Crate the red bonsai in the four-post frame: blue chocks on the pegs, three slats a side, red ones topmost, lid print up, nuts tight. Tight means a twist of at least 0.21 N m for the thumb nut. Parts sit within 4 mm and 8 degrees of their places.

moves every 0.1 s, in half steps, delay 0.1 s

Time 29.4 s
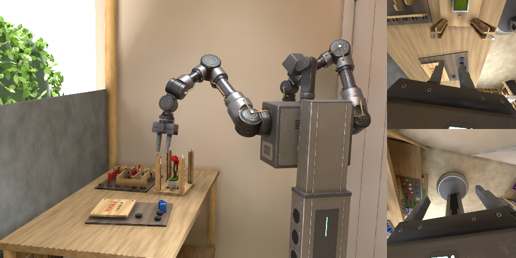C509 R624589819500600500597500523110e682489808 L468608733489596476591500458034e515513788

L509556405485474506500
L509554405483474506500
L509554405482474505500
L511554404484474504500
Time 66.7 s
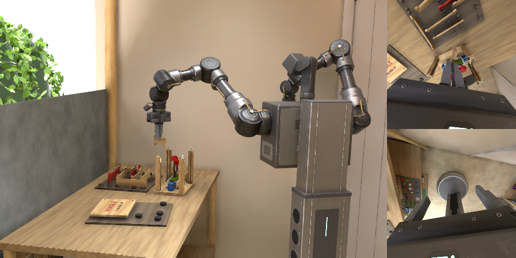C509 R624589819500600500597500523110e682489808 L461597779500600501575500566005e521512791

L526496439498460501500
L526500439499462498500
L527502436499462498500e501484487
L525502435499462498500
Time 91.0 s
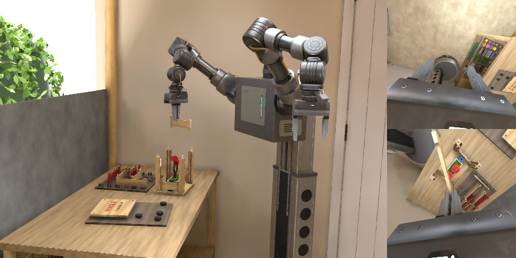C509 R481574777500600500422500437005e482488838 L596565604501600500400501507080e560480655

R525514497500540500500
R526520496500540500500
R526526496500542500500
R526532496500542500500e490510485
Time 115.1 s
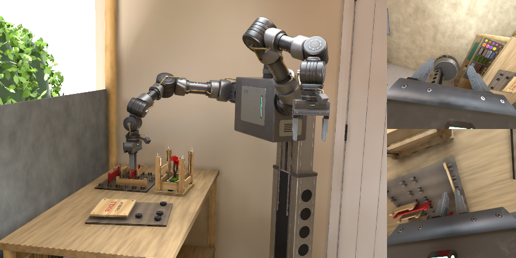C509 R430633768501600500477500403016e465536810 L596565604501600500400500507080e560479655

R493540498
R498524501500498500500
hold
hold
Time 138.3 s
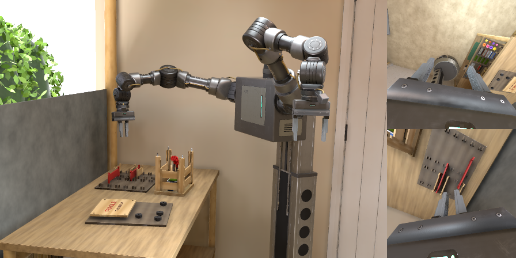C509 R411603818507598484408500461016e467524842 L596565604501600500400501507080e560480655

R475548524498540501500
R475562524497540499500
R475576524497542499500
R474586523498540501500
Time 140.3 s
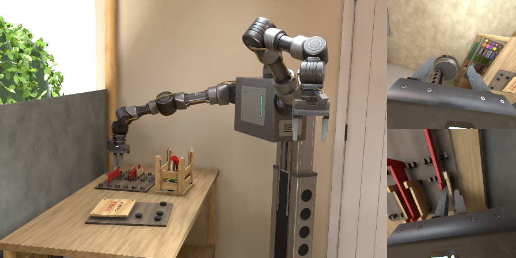C509 R401647827496598480402500519016e466560835 L596565604501600500400501507080e560479655

R502500499500500500484
hold
hold
hold
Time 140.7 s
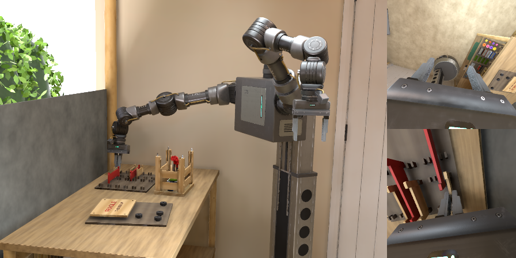C509 R402647827496598480402500519005e466559835 L596565604501600500400500507080e560479655

hold
hold
R498474501
R500446500
R502424499
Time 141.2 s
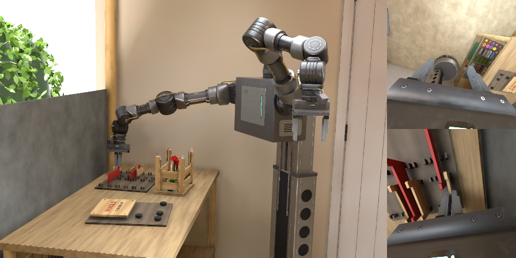C509 R401643827496598480402500519005e466555837 L596565604501600500400501507080e560479655

R507420497498496501500
R530420489499484498500
R554428478499472498500e515434580
R570432469500464500500e522438586
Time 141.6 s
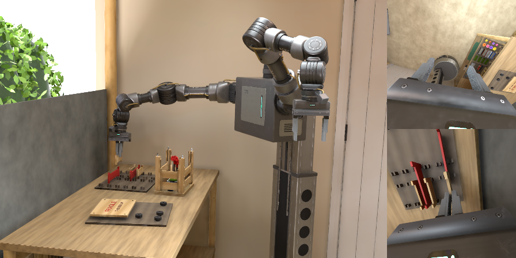C509 R406627825498598480400500509005e467543849 L596565604501600500400501507080e560479655

R578436468500462500500e524446570
R578436468499462498500
R577438467499460498500e520450537
R576438465499460498500e520446531
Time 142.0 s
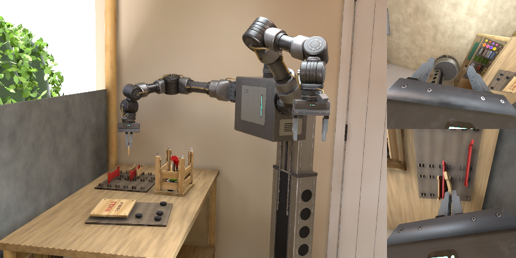C509 R420616819502598480401499486005e471535860 L596565604501600500400500507080e560479654

R579440466499460498500e519444523
R577442467499462498500e516446513
R578450468501462497500
R578458468501460497500
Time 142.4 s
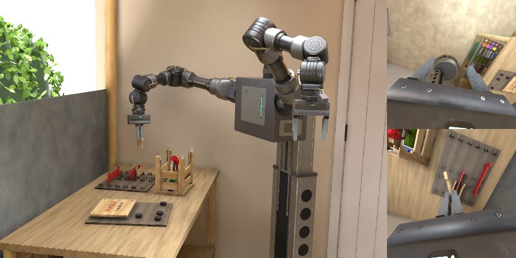C509 R435604812507598481408499460005e475524865 L596565604501600500400501507080e560479655

R575466467499460498500e511462500
R575476467499462498500e509464496
R576482469499462498500e506472493
R578490468499460498500
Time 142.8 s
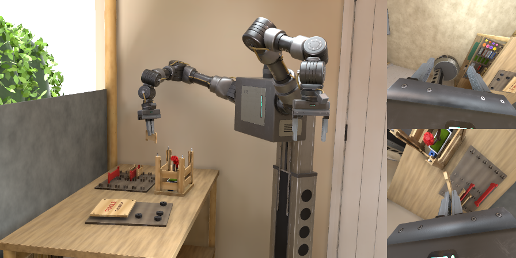C509 R452597805513598485425500434005e477515866 L596565604501600500400501507080e560480655

R575496467499460498500
R575500467499460498500
R573502468501462497500
R574502470499462498500
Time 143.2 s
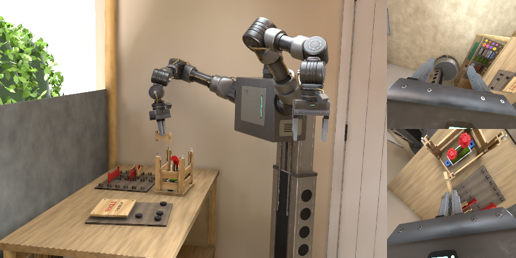C509 R468597799517598489446500416005e477514863 L596565604501600500400501507080e560479655

R574502470500462500500
R572504471500462500500
R568508472499464498500
R548522480499474498500
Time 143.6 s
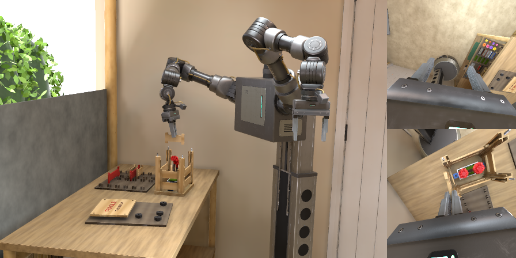C509 R480597794519598494467500406005e475512858 L596565604501600500400501507080e560479655

R527532488499486498500e489510476
R511526496
R504510500500498500500
hold
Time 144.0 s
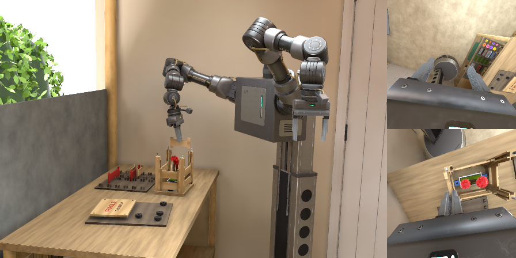C509 R486602791521598495476500403005e473514853 L596565604501600500400501507080e560480655

R500500500
hold
R497506499
R497518499500502500500
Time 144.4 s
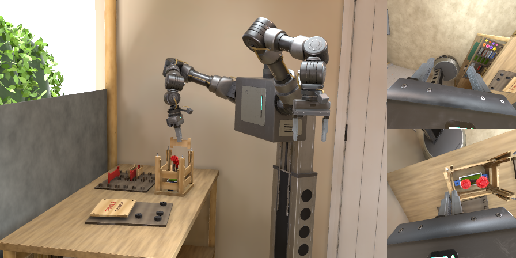C509 R486602791520598495477500403005e473514853 L596565604501600500400500507080e560480655

R498530501
R498538501
R500550500
R500568500
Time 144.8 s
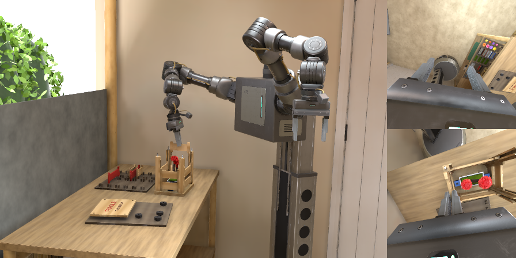C509 R485610791520598495476500403005e471519852 L596565604501600500400500507080e560480655

R500582500
R500586500e485556484
R500578500e488546485
R500562500
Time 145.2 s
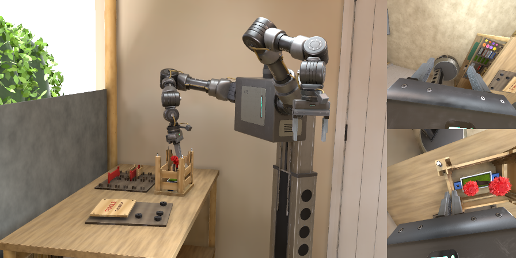C509 R485627791521598495476500403005e468530848 L596565604501600500400501507080e560479655

R500540500
R500518500
hold
hold
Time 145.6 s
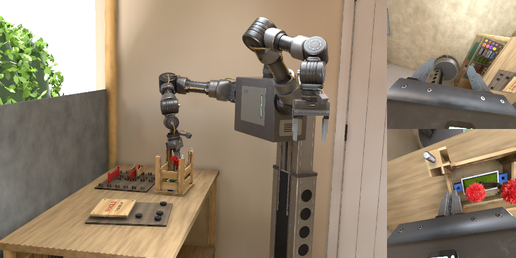C509 R485632791520598495476500403005e467534848 L596565604501600500400501507080e560479655

R501500502500500500511
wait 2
R500500500
R500494500
R500468500
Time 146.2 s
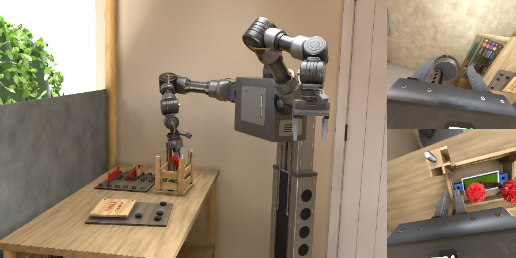C509 R485632791520598495476500403016e467534848 L596565604501600500400501507080e560479655

R500438500
R497408499
R492398501500504500500
R471408507499516498500e523440532
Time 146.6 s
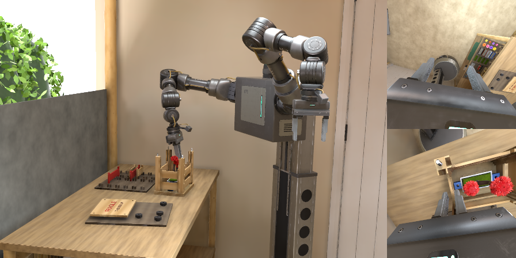C509 R485621791520598495476500403016e469527850 L596565604501600500400501507080e560479655

R449430513499530496500
R431446515498536494500
R425456518498538494500
R425460516498540494500
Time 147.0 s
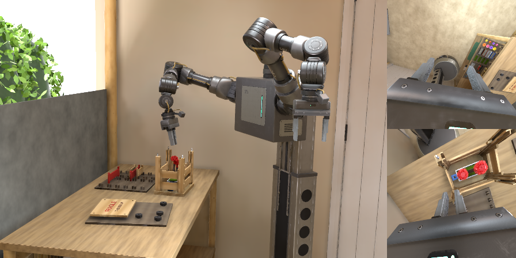C509 R474604794521597490457500410016e474517859 L596565604500600500400500507080e560479655

R428460514498540494500
R428460514497538497500
R427464515497538497500
R427474515497538497500
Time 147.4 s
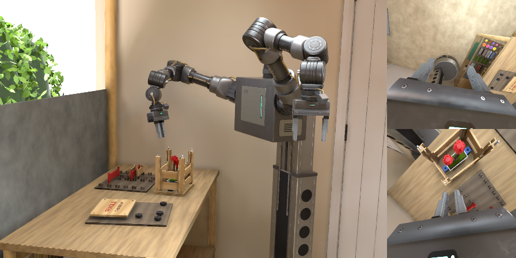C509 R459596797520596482433500425016e476516862 L596565604500600500400500507080e560479655

R425486518497538497500e501498502
R425502518497540497500e497506499
R425516516495540498500e495514498
R425534516495538498500e490530495
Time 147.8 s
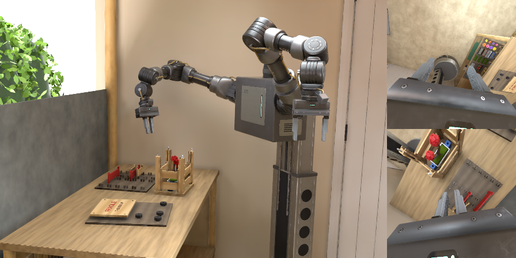C509 R446594800517595475418500443016e475516862 L596565604501600500400500507080e560479655

R425546516496538500500e486538492
R425560516496538500500e486544490
R425572516496540500500
R425578516496538500500
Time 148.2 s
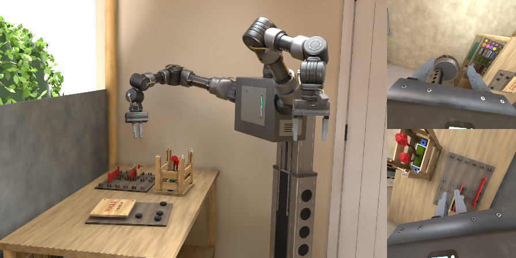C509 R429604803511594467404500471016e472526860 L596565604501600500400500507080e560480655

R423580516494540500500
R423580516494540500500
R425580516494538502500
R428582514496536501500
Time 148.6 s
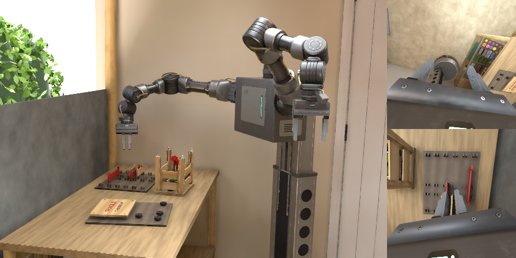C509 R413620807502592462400501498016e469538855 L596565604501600500400500507080e560480655

R437582513496534501500
R458572507496522501500
R478558504499510503500
R494532500
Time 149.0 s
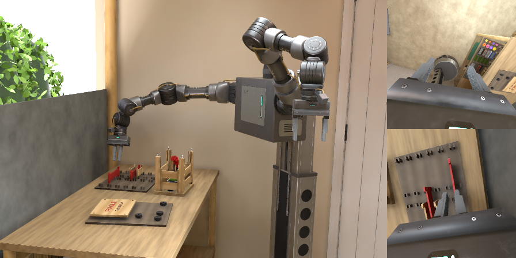C509 R403634809494591460401501516016e467548848 L596565604501600500400501507080e560480655

R500512500
hold
hold
hold
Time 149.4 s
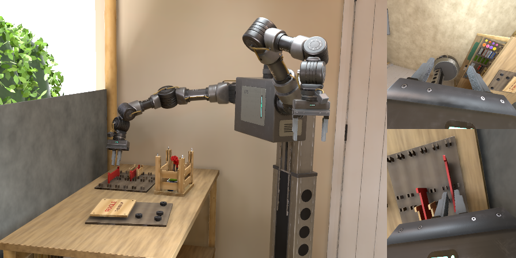C509 R402638809493591460402500518016e467551847 L596565604501600500400500507080e560480655

R499518498
R499538498498502501500
R501548497
R501542497
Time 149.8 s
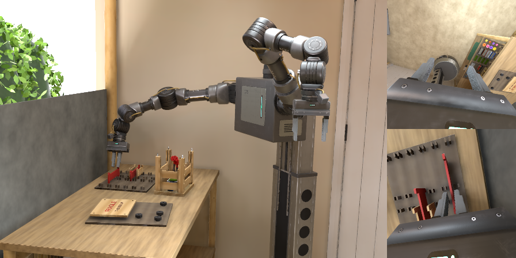C509 R402643809493591460402500518016e467556845 L596565604501600500400500507080e560480655

R500526500
hold
hold
R502498499500500500484
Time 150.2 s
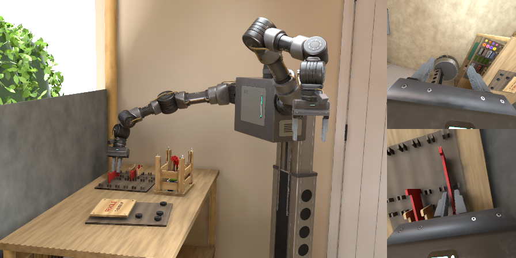C509 R402648809492591459402500518016e467558844 L596565604501600500400501507080e560480655

R500500500
hold
hold
hold
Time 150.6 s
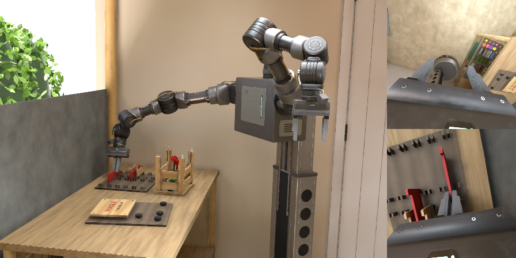C509 R402648809492591459402500518005e467558843 L596565604501600500400500507080e560480655

hold
R500472500
R500442500
R502418499500498500500
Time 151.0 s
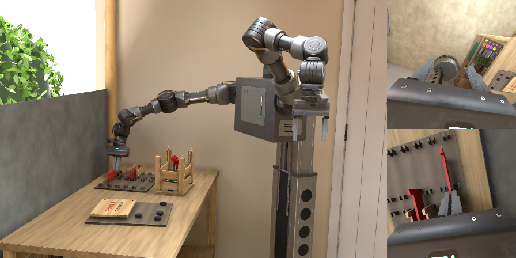C509 R402644809492591459402500519005e467557844 L596565604501600500400501507080e560480655

R509416495500492500500e500436523
R523432487500480500500
R537452480500468500500
R547466476502460499500
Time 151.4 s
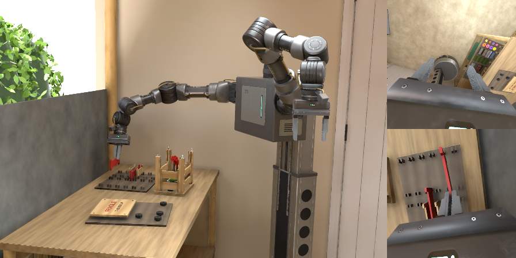C509 R405630807496591459400499509005e467545849 L596565604500600500400500507080e560479655

R547468476499460498500
R547468476499460498500
R547468476499460498500
R546468474500458500500
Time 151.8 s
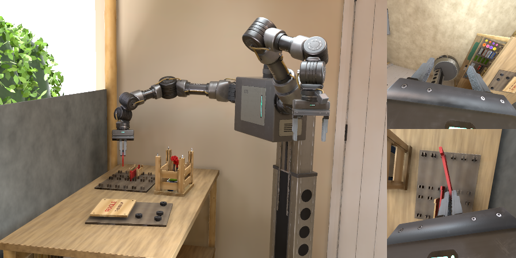C509 R415622802509591460403500478005e467537849 L596565604501600500400501507080e560479655

R547468476500458500500
R547468476500458500500
R547468478500458500500
R547468478502460499500
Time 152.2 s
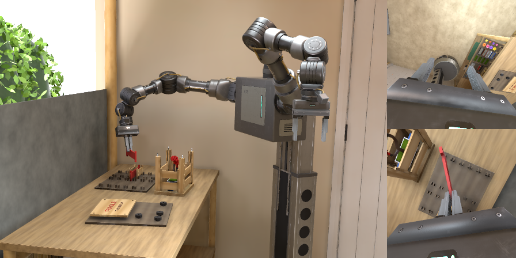C509 R423617797519591463411499454005e467532848 L596565604501600500400501507080e560479655

R545468479502460499500
R545468477499460498500
R545468477499458498500
R545468479500458500500
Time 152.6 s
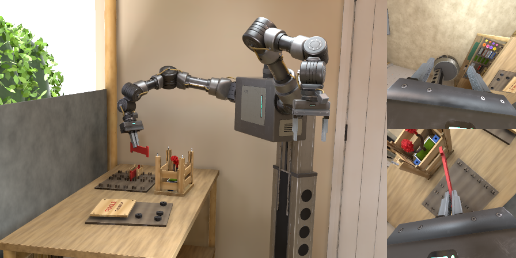C509 R434609792530591472431500428005e467524842 L596565604501600500400501507080e560479655

R545468479500460500500
R545468479500460500500
R545468479500460500500
R543472479500458500500
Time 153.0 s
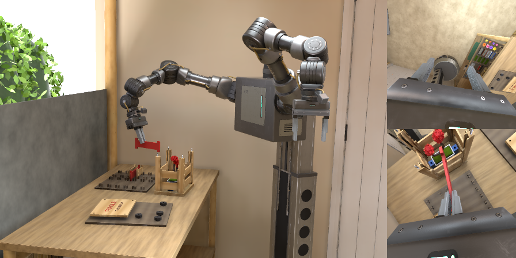C509 R443603788536591481454500411005e468516837 L596565604501600500400501507080e560479655

R543474479501458497500
R543478479501460497500
R543482477500460500500
R542488480500460500500
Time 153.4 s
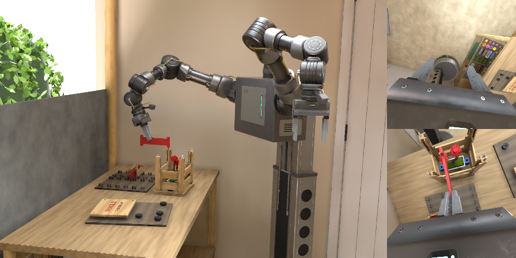C509 R452598784540591492481500402005e470510829 L596565604501600500400501507080e560479655

R542490482500458500500
R543494479500458500500
R543496477500460500500e504492466
R541500478499460498500e501502468
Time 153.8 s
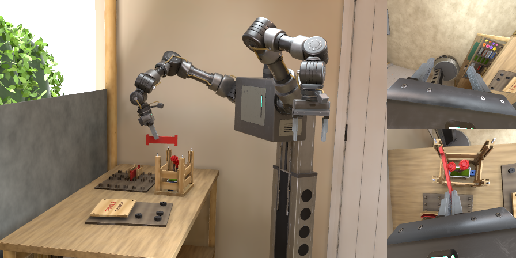C509 R460597779540591504510500401005e471506822 L596565604501600500400501507080e560479655

R542500480499460498500e504498464
R540500481500460500500e509488460
R540500481500460500500e510486460
R541498478500460500500
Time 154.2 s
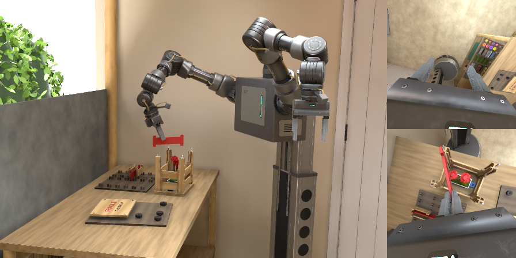C509 R467597776538591514535500406005e472506816 L596565604501600500400501507080e560480655

R541500478500460500500
R541500478500458500500
R540500481500460500500
R537498480500460500500
